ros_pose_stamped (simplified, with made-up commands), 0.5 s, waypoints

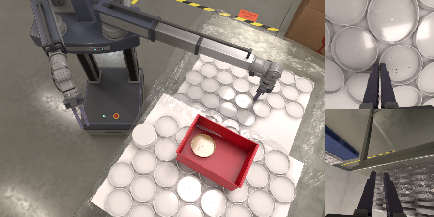R 591 72 1000, 69 31 -65, -41 91 0, 16. L 399 921 917, 0 0 -100, -82 57 0, 3. Camera 1025 446 2030, -45 -1 -89, -1 100 -1
right_pose: {position: {x: 0.5913, y: 0.0716, z: 1.0002}, orientation: {x: -0.189, y: 0.889, z: 0.088, w: 0.407}}
right_gripper: {position: 0.0165}
left_pose: {position: {x: 0.3995, y: 0.9215, z: 0.9167}, orientation: {x: 0.465, y: -0.885, z: 0.001, w: 0.003}}
left_gripper: {position: 0.0034}

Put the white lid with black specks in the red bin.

right_pose: {position: {x: 0.5915, y: 0.0720, z: 1.1224}, orientation: {x: -0.189, y: 0.886, z: 0.089, w: 0.414}}
right_gripper: {position: 0.0170}
left_pose: {position: {x: 0.4001, y: 0.9219, z: 1.0359}, orientation: {x: 0.465, y: -0.885, z: 0.001, w: 0.003}}
left_gripper: {position: 0.0000}
